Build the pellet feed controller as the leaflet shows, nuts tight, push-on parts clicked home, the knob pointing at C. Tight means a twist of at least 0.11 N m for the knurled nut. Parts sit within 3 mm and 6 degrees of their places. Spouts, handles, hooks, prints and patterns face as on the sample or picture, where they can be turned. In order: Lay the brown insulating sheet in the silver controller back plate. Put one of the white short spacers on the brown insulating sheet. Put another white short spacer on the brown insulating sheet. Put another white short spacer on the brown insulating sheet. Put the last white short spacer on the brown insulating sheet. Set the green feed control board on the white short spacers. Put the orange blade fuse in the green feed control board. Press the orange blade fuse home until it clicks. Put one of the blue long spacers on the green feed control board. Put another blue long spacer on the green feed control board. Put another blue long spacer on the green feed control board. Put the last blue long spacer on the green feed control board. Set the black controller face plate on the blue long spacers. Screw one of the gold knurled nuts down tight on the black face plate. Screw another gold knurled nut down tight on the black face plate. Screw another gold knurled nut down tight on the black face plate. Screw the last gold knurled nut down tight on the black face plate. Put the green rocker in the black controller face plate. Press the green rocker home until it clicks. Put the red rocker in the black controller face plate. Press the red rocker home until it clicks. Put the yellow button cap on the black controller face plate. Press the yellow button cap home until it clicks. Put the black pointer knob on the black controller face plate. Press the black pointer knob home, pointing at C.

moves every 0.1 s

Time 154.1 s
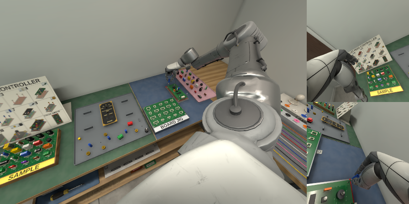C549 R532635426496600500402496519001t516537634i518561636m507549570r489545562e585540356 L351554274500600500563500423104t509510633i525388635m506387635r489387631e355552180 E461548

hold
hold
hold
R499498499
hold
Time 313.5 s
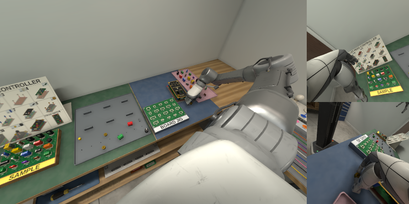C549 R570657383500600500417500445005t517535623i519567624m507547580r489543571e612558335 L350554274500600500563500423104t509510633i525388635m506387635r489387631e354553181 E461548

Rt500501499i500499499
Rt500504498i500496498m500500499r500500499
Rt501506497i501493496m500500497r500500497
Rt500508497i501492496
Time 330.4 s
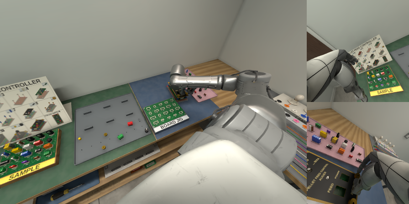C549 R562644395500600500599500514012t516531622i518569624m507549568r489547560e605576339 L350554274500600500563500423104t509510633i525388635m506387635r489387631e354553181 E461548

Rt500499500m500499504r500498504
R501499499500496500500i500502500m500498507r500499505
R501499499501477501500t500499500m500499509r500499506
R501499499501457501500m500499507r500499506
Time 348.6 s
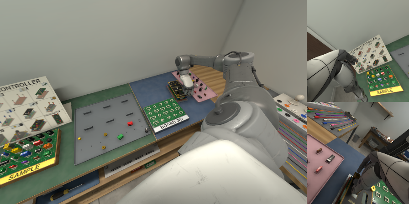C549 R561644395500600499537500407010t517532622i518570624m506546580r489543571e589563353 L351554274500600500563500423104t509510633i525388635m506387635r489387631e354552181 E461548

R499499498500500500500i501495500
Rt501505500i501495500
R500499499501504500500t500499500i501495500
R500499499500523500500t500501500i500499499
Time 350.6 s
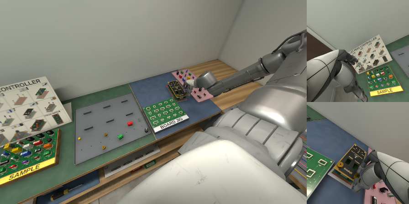C549 R561644397498600500480499598006t517534622i519564623m507548568r489547560e616533329 L350554275500600500563500423104t509510633i525388635m506387635r489387631e354553181 E461548

R501499497500555499500t501511497
R501499496500555498500t501512496
R500499496499555498500t501512496
R499499497499555498500t501511496
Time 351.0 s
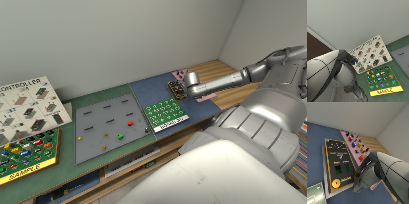C549 R562644396498600500558501582005t517535622i519564623m507548568r489547560e616549332 L350554275500600500563500423104t509510633i525388635m506387635r489387631e354553181 E461548

R499499498499555498500t501511497
R500499499500555499500t501510497e472552520
R500499499500552499500t501511497
R500499499499533498500t501511496
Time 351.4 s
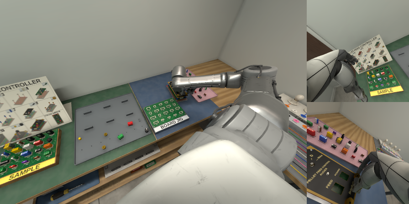C549 R562644396499600501598501519005t517535622i519564623m507548568r489547560e607569339 L351554274500600500563500423104t509510633i525388635m506387635r489387631e355553181 E461548

Rt501511496
Rt501511496
Rt500510496
R501499499500500500500t500508497i501494497
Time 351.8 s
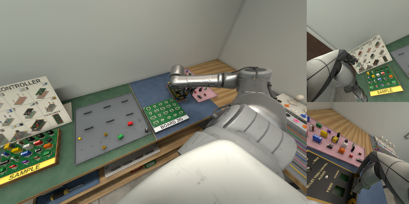C549 R561644396500600500599500515005t517535622i519564623m507548568r489547560e605572340 L351554274500600500563500423104t509510633i525388635m506387635r489387631e355553181 E461548

Rt500503499i500498499
Rt500500501i500501500
Rt500499500
Ri500501500
Rt500499500i500501500
Rt500498500i500503500
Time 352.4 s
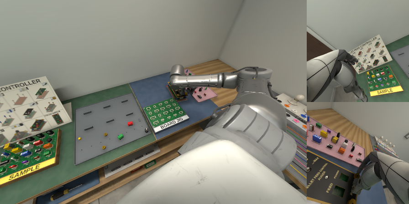C549 R562644395500600500599500515009t517532622i519566623m507548568r489547560e605572340 L351554274500600500563500423104t509510633i525388635m506387635r489387631e354553181 E461548

Rt499496500i499504500
Rt499496500
Rt500498500i500503500m500499503r500499503
R500499499500496500500i500502500m500499506r500498506
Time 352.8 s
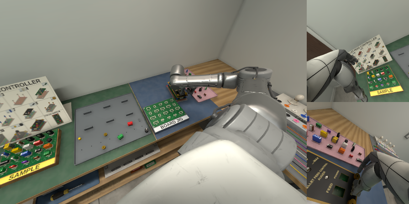C549 R562644395500600500599500516014t516529622i518570623m507548569r489546562e605572340 L351554274500600500563500423104t509510633i525388635m506387635r489387631e354553181 E461548

R499499499500477500500t500501500i500502500m500500506r500497507
R499499499501457500500m500500507r500498507
R500498498501447500500m499500506r500499505e524457485
R500498498500444501500m499499505
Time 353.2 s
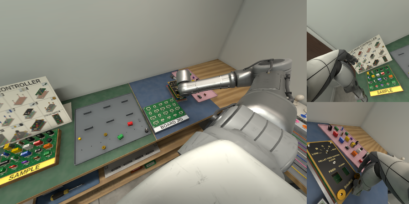C549 R561644396501600500571499570014t516529622i518572623m507547578r489543570e612561336 L351554274500600500563500423104t509510633i525388635m506387635r489387631e354553181 E461548

R500498499500444501500
R500499499500444501500m500500502r500500501
R500499499500444501500
R500498499500444502500
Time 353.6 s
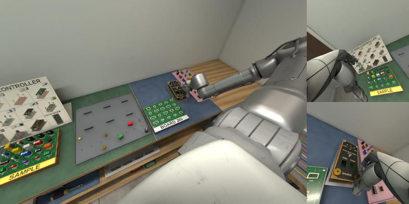C549 R561644396501600500497500600014t516529622i518572624m507547580r489543571e617540330 L350554275500600500563500423104t509510633i525388635m506387635r489387631e354553181 E461548

R500498499500444502500
R500499497500444501500
R503501497499444500500
R505501498499445500500
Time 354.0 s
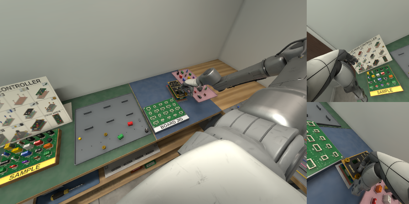C549 R561645396501600500424501565014t516529622i518572624m507547580r489543571e619538327 L350554275500600500563500423104t509510633i525388635m506387635r489387631e354553181 E461548

R503499499499445501500e503544502
R501499499499444501500
R501499499499444500500
R499498499499444500500
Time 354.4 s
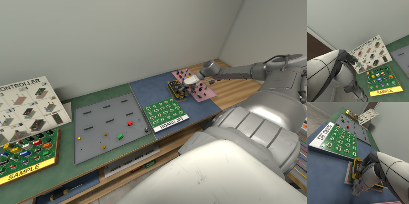C549 R561644396500600501401500489014t516529622i518572624m507547580r489543571e617554330 L350554275500600500563500423104t509510633i525388635m506387635r489387631e354552181 E461548

R499498499499445500500
R499498499499445500500
R499498499499444499500
R498498498499444498500
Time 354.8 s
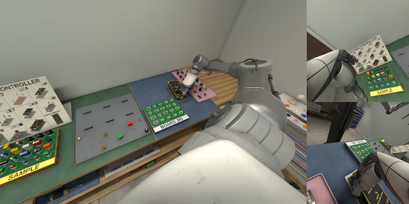C549 R561644396499600501441500420014t516529622i518572624m507547580r489543571e603566343 L350554274500600500563500423104t509510633i525388635m506387635r489387631e354552181 E461548

R498498498499444498500
R499497498499445499500
R499497498500445499500
R499498497500448499500
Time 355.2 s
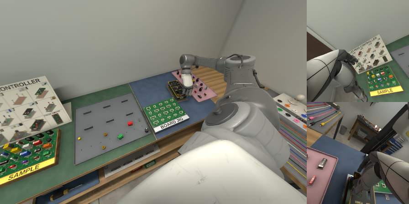C549 R561644396499600500518501402014t516529622i518572624m507547580r489543571e591565351 L351554274500600500563500423104t509510633i525388635m506387635r489387631e355552181 E461548

R500498498500467499500
R500498499500488499500
hold
hold
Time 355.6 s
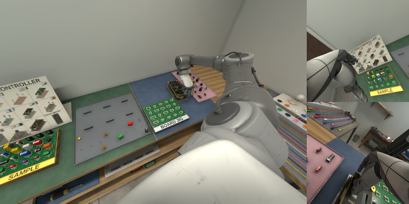C549 R561644396500600500537500407014t516529622i518572624m507547580r489543571e590563353 L351554274500600500563500423104t509510633i525388635m506387635r489387631e354552181 E461548

Rt500502500i500498500
R499499499t501505500i500495500
hold
Rt501505500i501495500
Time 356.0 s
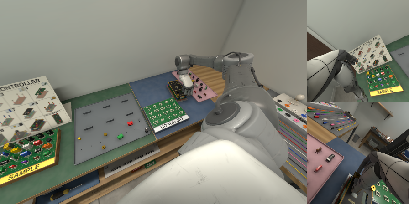C549 R561644396500600500536500407008t517533622i518568624m507547580r489543571e589564353 L351554274500600500563500423104t509510633i525388635m506387635r489387631e355552181 E461548

R500498498t501505500i501495500
R500498498500503500500t500500501i501495500
R500499499500516500500t500503499i500497498
R500500499500530500500t501511496i501491495m500500497r500500497
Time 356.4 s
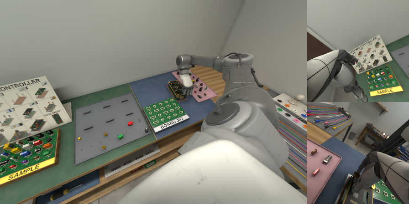C549 R561644396500600500521500402006t517534623i519566624m507547580r489543571e590564352 L351554274500600500563500423104t509510633i525388635m506387635r489387631e355552181 E461548

R500500500500537500500t502518493i503485492
R501499499500538500500t502519493i503484492m500500496r500500497
R501499498500538500500t502518493i503483492m500500497r500500497
R501498498500538500500t502518493m500500497r500500497
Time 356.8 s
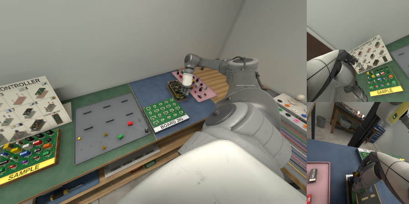C549 R561644396501600499465500406003t517536622i520565623m507547576r489544567e594567349 L351554274500600500563500423104t509510633i525388635m506387635r489387631e354552180 E461548

R501498498501534501500t502518493m500500497r500500497
R501498498501529501500t502518493m500500497r500501497
R501498498500527501500t502518493m500500497r500501497
R500499498500527500500t502518493m500500497r500501497
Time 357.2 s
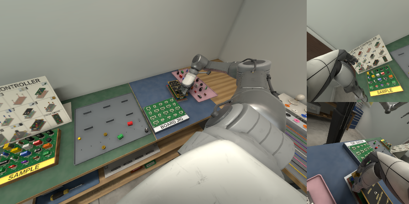C549 R561644396500600499428499430003t517536622i520565623m507547572r489544563e602566343 L351554274500600500563500423104t509510633i525388635m506387635r489387631e354552180 E461548

R500498497501527500500t502518493m500500497r500501497
R500498497501527500500t502518493m500500497
R500498497501528501500t502518493m500501497r500501498
R500498497501527501500t502518493r500501499
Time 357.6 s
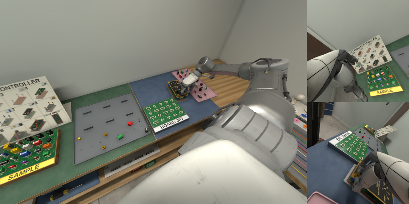C549 R561644396500600499406500465004t517536622i520565623m507548568r489546560e610562337 L350554274500600500563500423104t509510633i525388635m506387635r489387631e354552180 E461548

R500498497501527500500t502518493
R500499497501527500500t502518493
R500499497501527501500
R500498497501527501500
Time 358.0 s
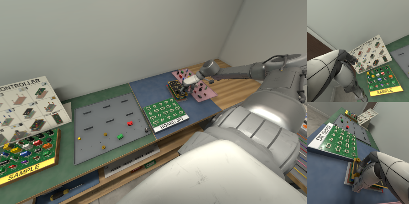C549 R561644396500600499400500505004t517536622i520565623m507548568r489546560e616555331 L350554274500600500563500423104t509510633i525388635m506387635r489387631e354552181 E461548

R500498497501527500500
R500499497501527500500
R499499497501527500500
R499498497500527500500
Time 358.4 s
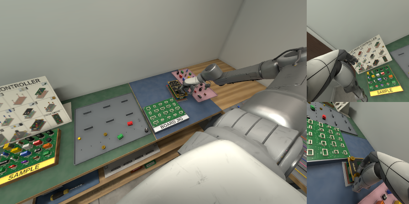C549 R561644396500600499410500544004t517536622i520565623m507548568r489546560e620546327 L350554274500600500563500423104t509510633i525388635m506387635r489387631e354552181 E461548

R499498497500527500500
R499499498501525500500
R499498498501516500500
hold
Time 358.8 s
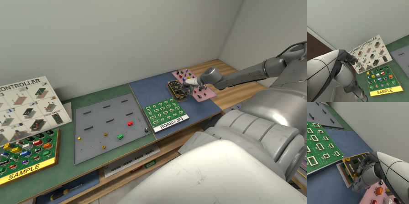C549 R561644396499600499427500568004t517536622i520565623m507548568r489546560e620540326 L350554275500600500563500423104t509510633i525388635m506387635r489387631e354552181 E461548

hold
hold
R499498498501512499500
R499498498501524499500
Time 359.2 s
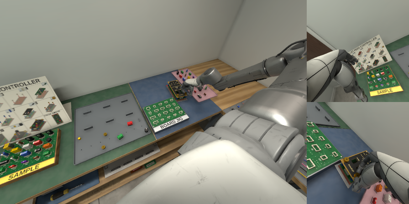C549 R561644396499600500436500577004t517536622i520564623m507548568r489546560e619538326 L350554275500600500563500423104t509510633i525388635m506387635r489387631e354552181 E461548

R499498498500528500500
R499498498500529500500
R499498498500530499500
R499498498500530499500
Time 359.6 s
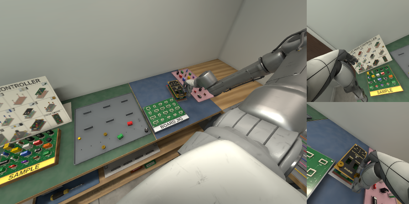C549 R561644397499600500474500596005t517535622i520563623m507548568r489546560e615533329 L350554275500600500563500423104t509510633i525388635m506387635r489387631e354552181 E461548

R499498498501529499500t504520492i501486493
R500498497501529499500e499513505
R500498498500530499500
R500499498500527499500
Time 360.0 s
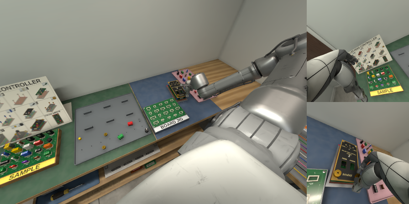C549 R561644396499600500517500599004t517535622i519564623m507548568r489546560e616538331 L350554275500600500563500423104t509510633i525388635m506387635r489387631e354553181 E461548

R500499498500517499500
R501499498t504517494i502487494
Rt504519493i503486493
Rt504520492i503485492
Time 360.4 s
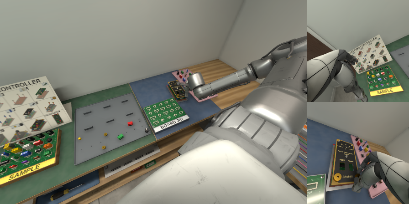C549 R561644396500600500526500596004t517536622i519564624m507548568r489546560e616541332 L351554274500600500563500423104t509510633i525388635m506387635r489387631e355553181 E461548

Rt503515494i502489494
Rt501505498i500496498
Rt500499500i499500500
hold
Rt500499500i500501500
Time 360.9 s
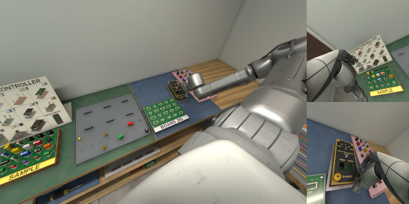C549 R561644396500600500527500596007t517534622i518566624m507548568r489546560e615542332 L350554274500600500563500423104t509510633i525388635m506387635r489387631e354553181 E461548

Rt500499500
Rt500497500i500502500
Rt499494500i499506500m500499504r500499503
Ri499507499m500498507r500498506
Rt499498500i499504500m500498508r500497507
